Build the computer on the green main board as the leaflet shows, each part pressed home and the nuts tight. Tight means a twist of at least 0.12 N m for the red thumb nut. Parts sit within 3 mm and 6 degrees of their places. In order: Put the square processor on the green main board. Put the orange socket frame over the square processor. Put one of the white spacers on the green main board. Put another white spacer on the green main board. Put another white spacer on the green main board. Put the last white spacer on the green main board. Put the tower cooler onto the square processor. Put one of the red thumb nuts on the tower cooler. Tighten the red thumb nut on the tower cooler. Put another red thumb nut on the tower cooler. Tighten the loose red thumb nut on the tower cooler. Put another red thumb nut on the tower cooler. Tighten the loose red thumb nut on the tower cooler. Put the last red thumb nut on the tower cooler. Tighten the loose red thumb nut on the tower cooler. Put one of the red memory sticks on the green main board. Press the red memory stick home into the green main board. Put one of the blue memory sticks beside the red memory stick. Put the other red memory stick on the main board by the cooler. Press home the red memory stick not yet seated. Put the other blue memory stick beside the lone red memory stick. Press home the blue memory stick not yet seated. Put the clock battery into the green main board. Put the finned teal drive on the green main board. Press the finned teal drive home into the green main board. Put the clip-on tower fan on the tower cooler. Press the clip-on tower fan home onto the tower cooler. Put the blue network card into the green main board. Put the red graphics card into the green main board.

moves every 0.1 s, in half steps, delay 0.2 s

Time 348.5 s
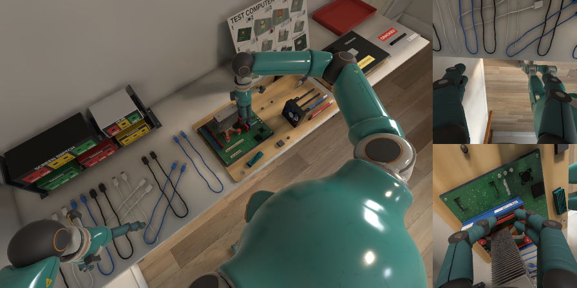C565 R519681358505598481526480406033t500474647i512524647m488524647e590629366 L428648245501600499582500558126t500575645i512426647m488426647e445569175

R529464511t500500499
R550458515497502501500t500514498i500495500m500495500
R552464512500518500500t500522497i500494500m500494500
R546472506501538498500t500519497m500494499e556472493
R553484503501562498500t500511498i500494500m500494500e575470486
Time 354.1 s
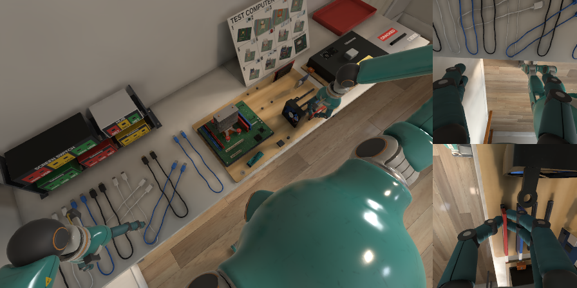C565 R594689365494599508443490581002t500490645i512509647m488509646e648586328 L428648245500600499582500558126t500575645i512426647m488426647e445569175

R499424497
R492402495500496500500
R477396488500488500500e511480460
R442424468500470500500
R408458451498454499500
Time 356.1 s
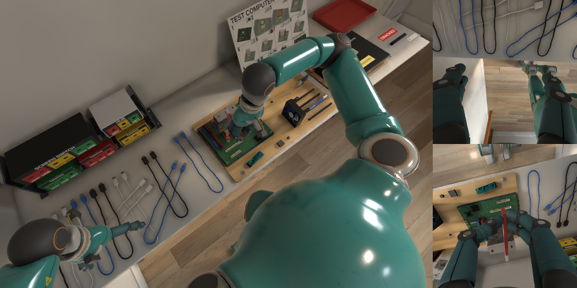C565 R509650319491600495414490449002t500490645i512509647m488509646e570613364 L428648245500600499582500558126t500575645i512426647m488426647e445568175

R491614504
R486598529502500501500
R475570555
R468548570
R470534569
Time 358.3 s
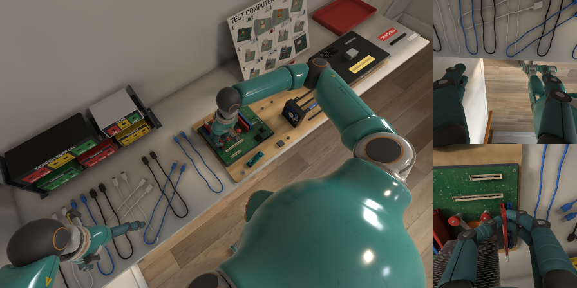C565 R496685334488599494419486443002t500490645i512509647m488509646e573633364 L428648245500600499582500558126t500575645i512426647m488426647e445569175

R500512500
R500508500
hold
R500500500
hold
hold
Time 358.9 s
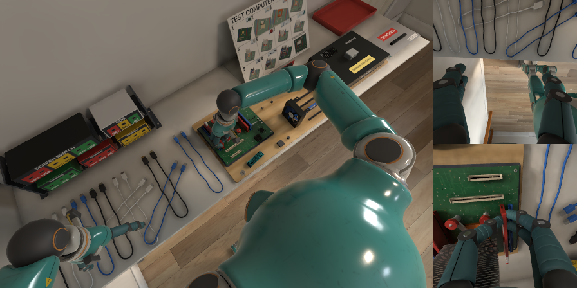C565 R496687334488599494419486443002t500490645i512509647m488509646e573634364 L428648245500600499582500558126t500575645i512426647m488426647e445569175

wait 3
Rt500506498i500495498m500495498
Rt500499500i500499500m500499500
Rt500499500i500502500m500502500
Rt500498500i500503500m500503500
Rt500497500i500504500m500504500
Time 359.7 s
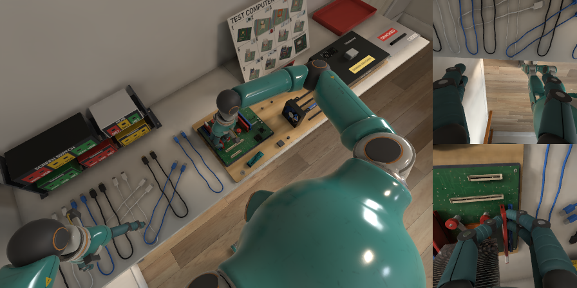C565 R496687334488599494419486443005t500488646i512510647m488510647e573634364 L428648245500600499582500558126t500575645i512426647m488426647e445569175

hold
Ri500503500m500503500
hold
R500498500
R500492500
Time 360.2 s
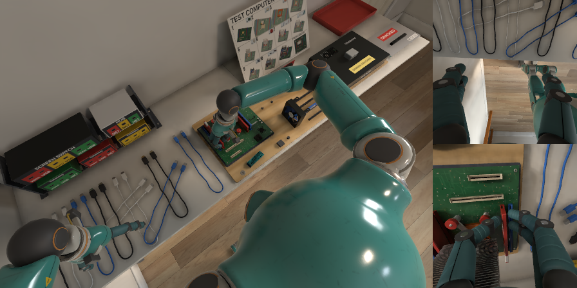C565 R496687334488599494419486443012t500485646i512514647m488514647e573634364 L428648245500600499582500558126t500575645i512426647m488426647e445569175

R500482500t500499500
R500474500
R498470503498508499500t500492500i500508500m500508500
R494468506499524502500t500490500i500510500m500509500
R487474509499548502500t500492500i500508500m500508500
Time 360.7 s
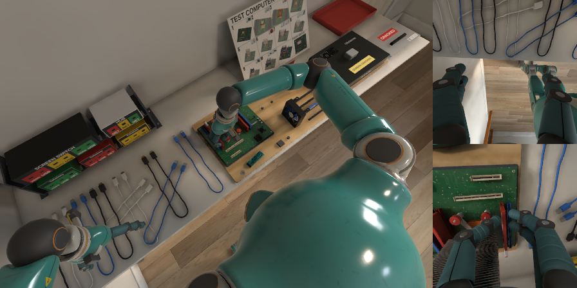C565 R496682334488599493418486445016t500483646i512516647m488516647e573632364 L428648245500600499582500558126t500575645i512426647m488426647e445569175

R484484511499570502500
R480492513498582503500
R480496513500584504500
R479496515500586504500
R477494514500586504500
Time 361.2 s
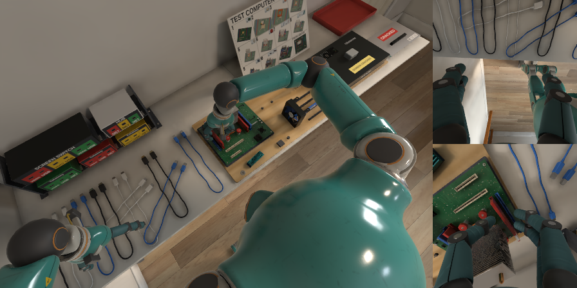C565 R492678337484599502401484504031t500475646i512524647m488524647e570631364 L428648245500600499582500558126t500575645i512426647m488426647e445569175

R478494512501586503500e468496491
R478494512502588504500e464494489
R480496513502586504500e464498489
R481498514502586504500
R491504522501576503500
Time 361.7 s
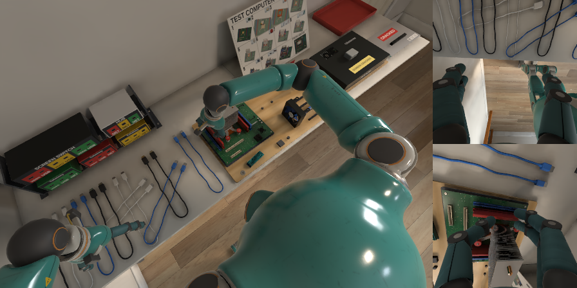C565 R486676341488598514435481573031t500475646i512524647m488524647e561631361 L428648245500600499582500558126t500575645i512426647m488426647e445569175

R502512534502558504500
R512520536502536501500
R515518529500516500500
R511512516500504500500
R505506508
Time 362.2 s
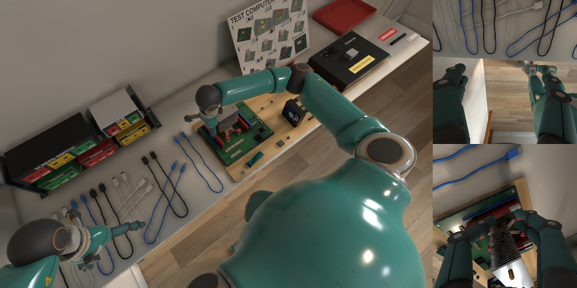C565 R487679349495598519474480595031t500475646i512524647m488524647e560633360 L428648245500600499582500558126t500575645i512426647m488426647e445569175

hold
hold
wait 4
R500506500
R500512500
R500518500
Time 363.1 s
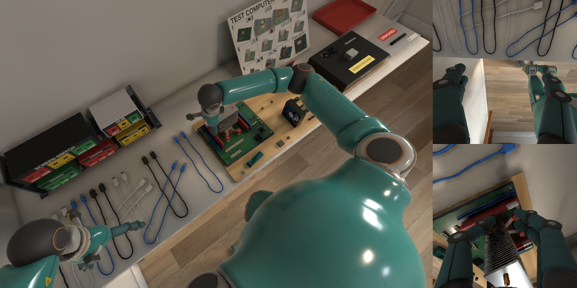C565 R487681350495598520474480594031t500475646i512524647m488524647e561634361 L428648245500600499582500558126t500575645i512426647m488426647e445569175

R500520500
R502524501
R501530503500500500500t500497501
R500536504t500495502
R498538506t500494503
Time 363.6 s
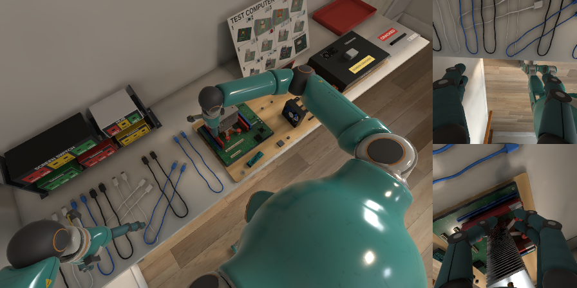C565 R487683349494598519474481594028t500479643i512524647m488524647e561635360 L428648244500600499582500558126t500575645i512426647m488426647e445569175

R499538509t500492504
Rt500490506
R498536511t500488506
Rt500487507
Rt500485507
Rt500484507
R498534511t500482507
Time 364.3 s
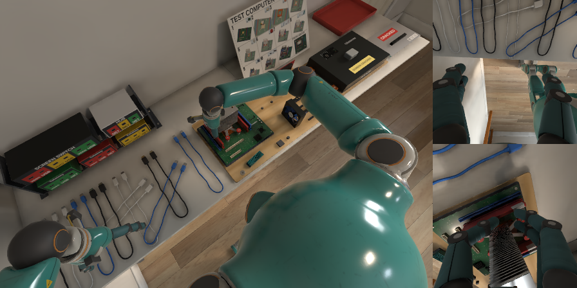C565 R487683349494598518473481595025t500481642i512524647m488524647e561636360 L428648244500600499582500558126t500575645i512426647m488426647e445569175

R499514509t500481507
R499492509t500481507
R496480502t500482505
R494472491e490474501
R481462474t500499499e476454497
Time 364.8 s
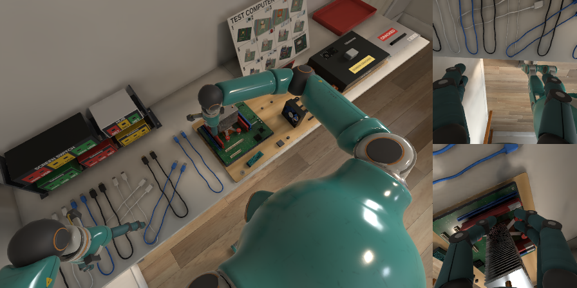C565 R487681350495598518474481595036t500471649i512524647m488524647e561634361 L428648245501600499582500558126t500575645i512426647m488426647e445569175

R470454462t500519497i500495500m500495500e463446491
R476438471t500520496i500494500e471434493
R495424490t500516497m500495500e492426502
R522410507t500509498i500494500m500495500e521414508
R545410512497498498500t500503499i500498500m500498500e542422512
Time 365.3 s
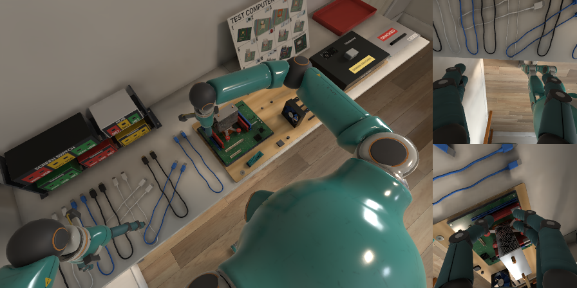C565 R482668344494598520474480594024t500479647i512519647m488520647e555619360 L428648245500600499582500558126t500575645i512426647m488426647e445569175

R577446520494492498500t500509497i500494498m500494498e577442520
R605492529493490496500t500501500i500498500m500497500e612476529
R617512532493488496500t500506498i500495498m500495499e624498524
R618518530493488496500t500497501i500500501m500500501e624506514
R618522530493490496500t500498501
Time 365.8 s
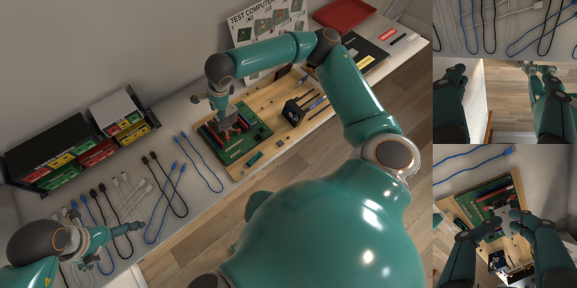C565 R501654349495599516469483593010t500487645i512514646m488514646e577606365 L428648245501600499582500558126t500575645i512426647m488426647e445568175

R616520531495490497500
R617520532493488496500
R617520532493488496500
R618520530493490496500
R617518529493490496500
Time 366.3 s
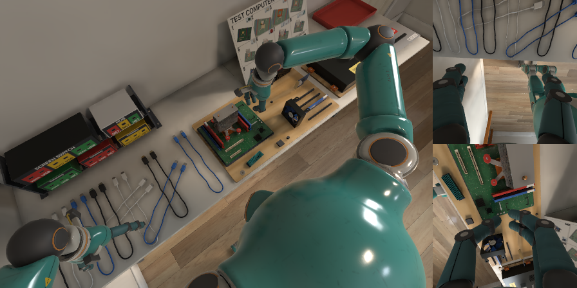C565 R533659357496599510458489590012t500485646i512514647m488514647e612607362 L428648245500600499582500558126t500575645i512426647m488426647e446568175

R616518531493490496500
R616518531495490497500
R617520532495488497500
R618520530493488496500
R614526530493488496500
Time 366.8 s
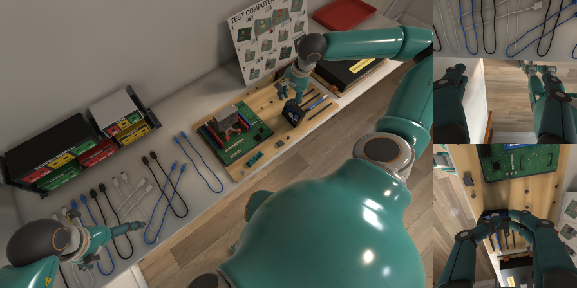C565 R564664366498600504449495586012t500485646i512514647m488514647e640598344 L428648245500600499582500558126t500575645i512426647m488426647e445568175

R603534528495490497500
R566558518497494498500
R525578506
R503564502
R500534500
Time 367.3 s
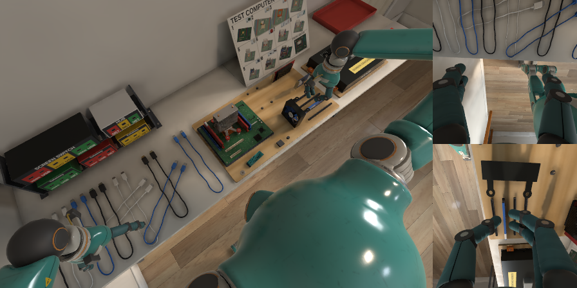C565 R589675372499600499443500582012t500485646i512514647m488514647e648593334 L428648245500600499582500558126t500575645i512426647m488426647e445568175

hold
hold
R500500500
hold
hold
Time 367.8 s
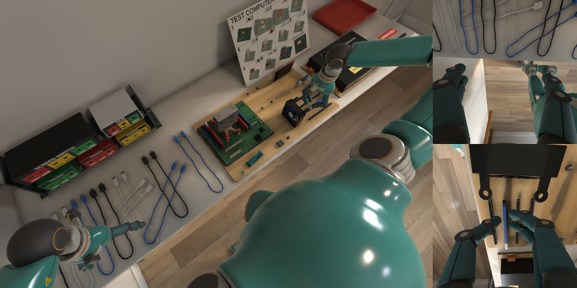C565 R589682372500600500443500582012t500485646i512514647m488514647e647594335 L428648245500600499582500558126t500575645i512426647m488426647e445568175

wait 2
R498518499
R498536499
R500540500
R499532502
R500522500
R500512500
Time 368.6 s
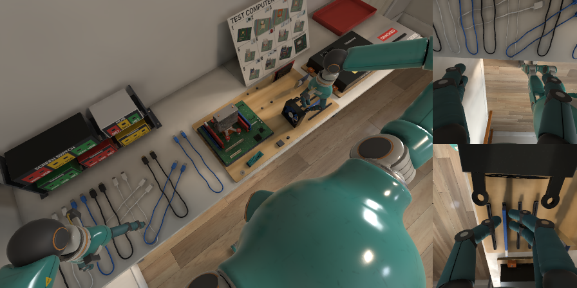C565 R589688372500600500443500582012t500485646i512514647m488514647e646597338 L428648245500600499582500558126t500575645i512426647m488426647e445569175

hold
hold
Rt500505500i500495500m500496500
Ri500494500m500495500
Rt500506500i500494500m500495500
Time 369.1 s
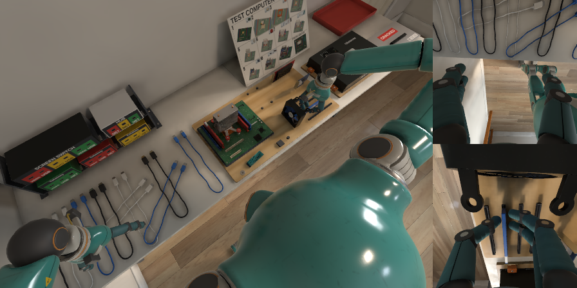C565 R589691372500600500443500582012t500485646i512514647m488514647e646597338 L428648245500600499582500558126t500575645i512426647m488426647e445568175

Rt500506500i500493500m500494500
Rt500502499i500497499m500499499
Rt500506497i500494497m500495498
Rt500511494i500491495m500492496
Rt500514493i500489495m500490496
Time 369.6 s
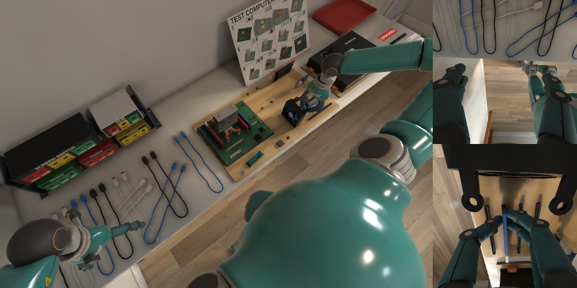C565 R589691372500600500443500582004t500489646i512509648m488510647e646597338 L428648245500600499582500558126t500575645i512426647m488426647e445568175

Ri500489495
Ri500488495m500490496
Rt500513494
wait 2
R500496500
R500492500
R500486500
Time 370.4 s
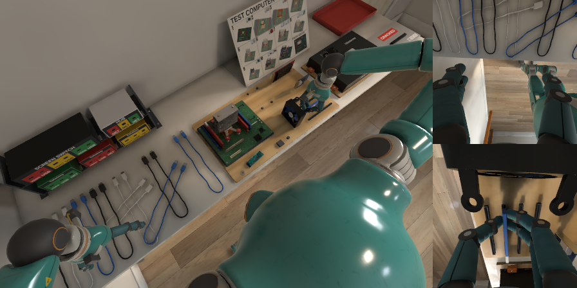C565 R589691372500600500443500582002t500490645i512509647m488509647e646597338 L428648245500600499582500558126t500575645i512426647m488426647e445568175

R500476500
R500450500
R497422501
R492402495499496497500
R476396485499488497500
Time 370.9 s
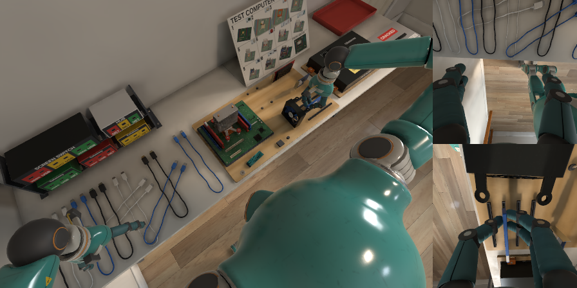C565 R589680372500600500443500582002t500490645i512509647m488509647e647593334 L428648245500600499582500558126t500575645i512426647m488426647e445568175

R443426464499472494500
R410462443498456492500
R394482432498448492500e440550583
R392484431498446492500e419552591
R392484431499446490500e394546592
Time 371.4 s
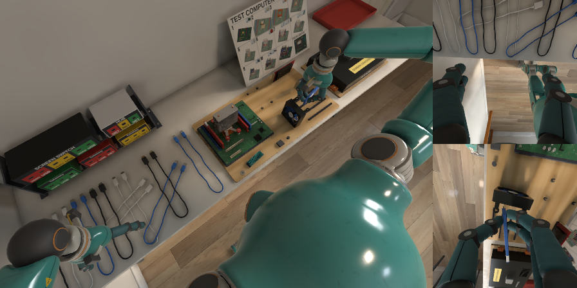C565 R571663361505600500421504561002t500490645i512509647m488509647e641598343 L428648245500600499582500558126t500575645i512426647m488426647e445568175

R394486432498448489500e373546588
R392484431496448491500e356538574
R392486431498448492500e346526556
R393484430498448492500e346484533
R393484430498446492500e346458511
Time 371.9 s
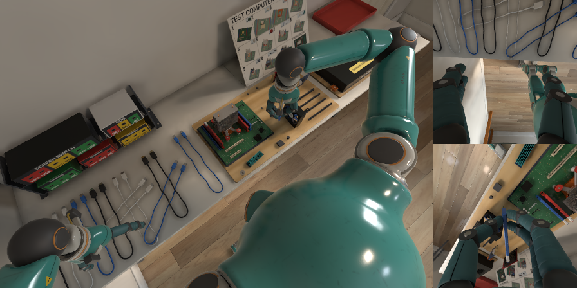C565 R543658342513599503402513516002t500490645i512509647m488509647e606608364 L428648245500600499582500558126t500575645i512426647m488426647e445568175

R393482430498446492500e349448492
R395484431498448492500e353462478
R395484431498448492500e361456462
R398492433496448491500e369470452
R410512440497454493500
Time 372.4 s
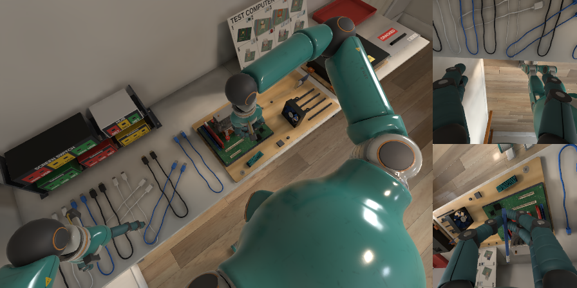C565 R515654323519598510408521468002t500490645i512509647m488509647e565597361 L428648245500600499582500558126t500575645i512426647m488426647e445568175

R428544452499464494500
R459582474498480499500
R483608496
R485598531
R475570558502500501500
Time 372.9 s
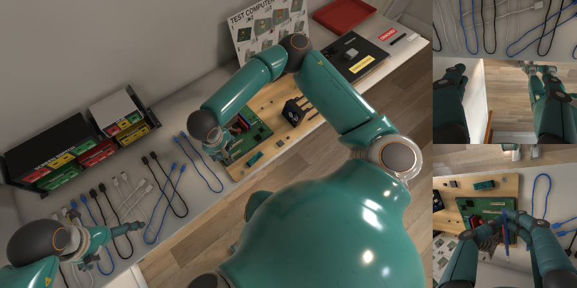C565 R499669314520597513421525444002t500490645i512509647m488509647e544605353 L428648245500600499582500558126t500575645i512426647m488426647e446568175

R468548570
R469534568
R478520550e503506502
R488510526
R495502508
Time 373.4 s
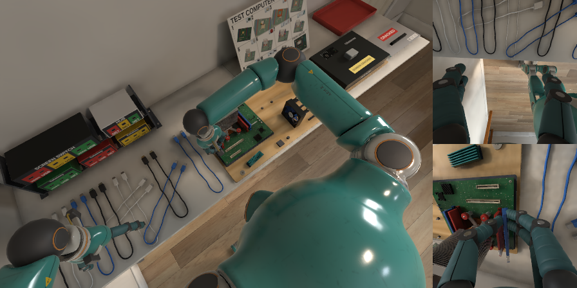C565 R492682329520597514421525444002t500490645i512509647m488509647e546613355 L428648245500600499582500558126t500575645i512426647m488426647e446568175

hold
R500500500
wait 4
R500502500498500503500
R500506500497502508500
R501510503496502510500
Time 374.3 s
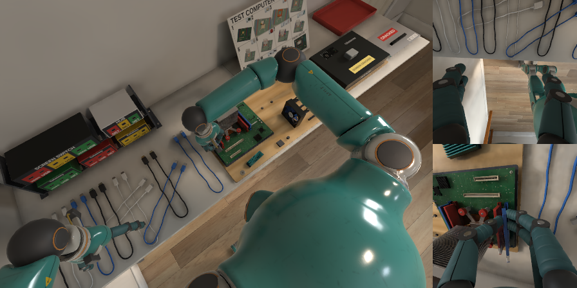C565 R491683330520597514421524444002t500490645i512509647m488509647e546613355 L428648245500600499582500558126t500575645i512426647m488426647e445568175

R501510503497502512500
R500508500497502508500
R500506500
R500508500
R500510500
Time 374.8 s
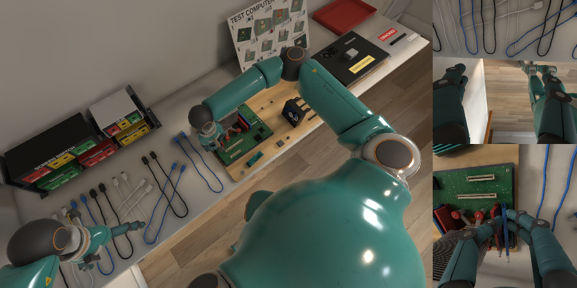C565 R491685331512599511418516445002t500490645i512509647m488509647e550615357 L428648245500600499582500558126t500575645i512426647m488426647e445568175

R500510500
R500510500
R500508500
R500500500
hold
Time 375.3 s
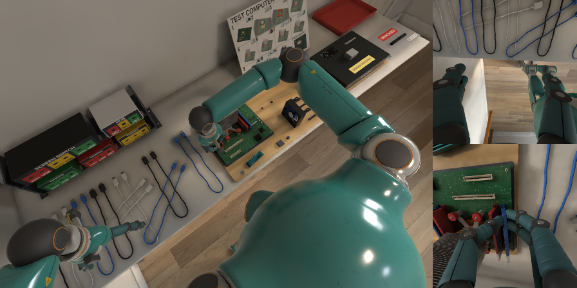C565 R491687331512599511418517445001t500490645i512509647m488509647e549616357 L428648245500600499582500558126t500575645i512426647m488426647e445568175

hold
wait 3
Rt500508497i500493497m500493497
Rt500501500i500499500m500499500
Rt500499500i500501500m500501500
R502500501t500497500i500502500m500503500
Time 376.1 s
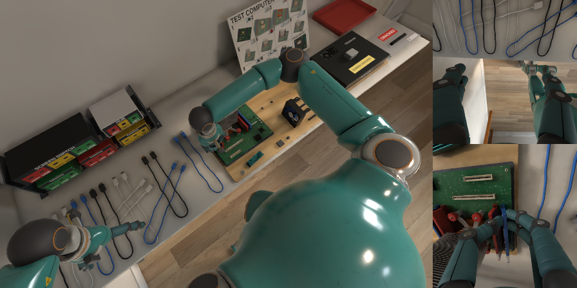C565 R491687331513599511418517445002t500490646i512509647m488509647e549616357 L428648245500600499582500558126t500575645i512426647m488426647e445568175

Rt500496500i500503500m500503500
hold
Rm500501500
Rt500495501
hold
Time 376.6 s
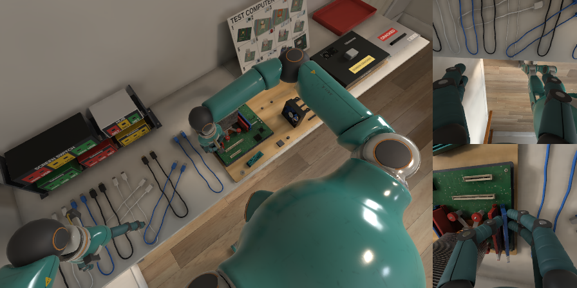C565 R491687331512599511418516445007t500489645i512513648m488513647e549616357 L428648245500600499582500558126t500575645i512426647m488426647e445568175

Rt500494501
Rt500494501
Rt500493501
R503498502t500493502
R505496503t500493502
R507494504t500493502
R508494505t500492503
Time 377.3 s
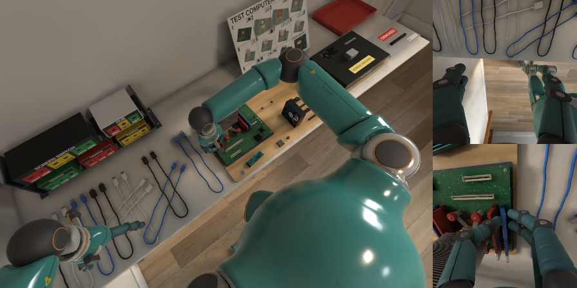C565 R491687330512599511418516445008t500488644i512513648m488513647e549616357 L428648245500600499582500558126t500575645i512426647m488426647e446568175

R508494505
R509494508t500491503
R509490508
R507482507t500490503
R504476505500506500500t500483503i500507500m500506500
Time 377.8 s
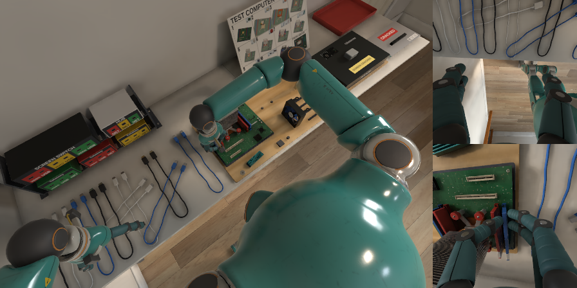C565 R492685331512599511418516445008t500488644i512513648m488513647e551614358 L428648245500600499582500558126t500575645i512426647m488426647e445568175

R497470505500522504500t500485501i500512499m500511500
R490472508499542509500t500494499
R485482512499564513500t500501498
R481492514496580517500i500502500e516498508
R480494516495584518500
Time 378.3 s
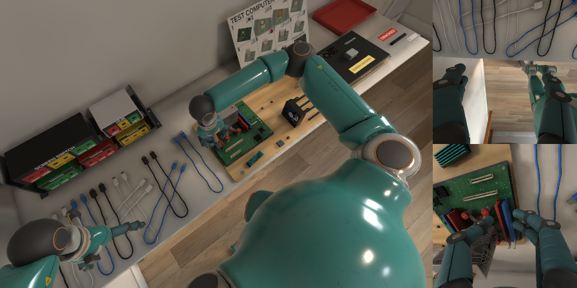C565 R490678333509599507405511472033t500473646i512523647m488523647e553612359 L428648245500600499582500558126t500575645i512426647m488426647e445568175

R482494517498584518500t500501500
R483494515501584517500
R481494514505584518500
R480494513509584515500e495490497
R481494512512584515500e490486494
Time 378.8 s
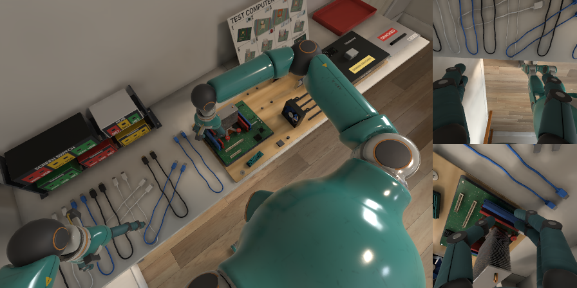C565 R485677337497600505412495548032t500475645i512524647m488524647e557612360 L428648245500600499582500558126t500575645i512426647m488426647e446568175

R483494513512586515500e484490492
R491502518511578512500e489496495
R503514533508562510500e500504500
R510518537506540506500
R516518531502520504500
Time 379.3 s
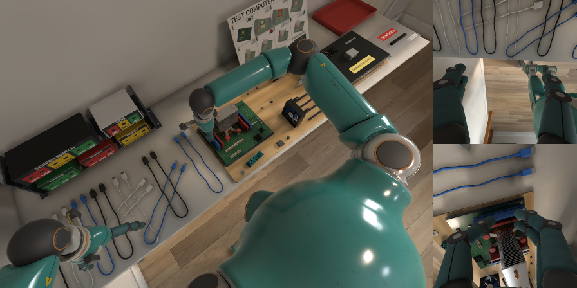C565 R482677343494598518466481592032t500475645i512524647m488524647e555611359 L428648245500600499582500558126t500575645i512426647m488426647e445568175

R513516520
R506506509
hold
hold
hold
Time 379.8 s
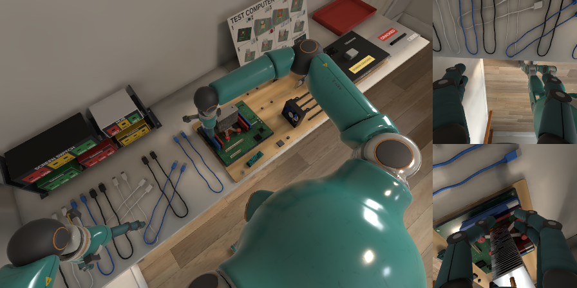C565 R484680348494598520475479595032t500475645i512524647m488524647e558612361 L428648245500600499582500558126t500575645i512426647m488426647e445568175

hold
hold
R500500500
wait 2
R499506502
R499514502498500499500
R499520502
R499522502
R500524500
R499530502
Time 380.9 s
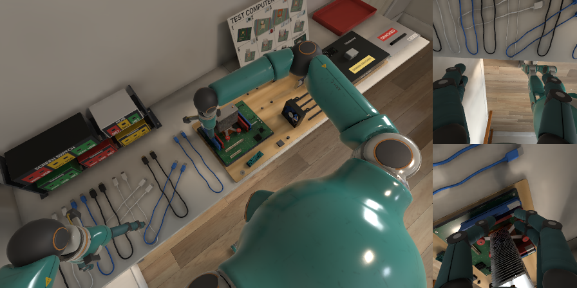C565 R484682348494598519475480595031t500476645i512524647m488524647e557614360 L428648245500600499582500558126t500575645i512426647m488426647e445568175

R500536504t500496503
R499538509t500494504
R498538511t500492505
Rt500490505
Rt500488506
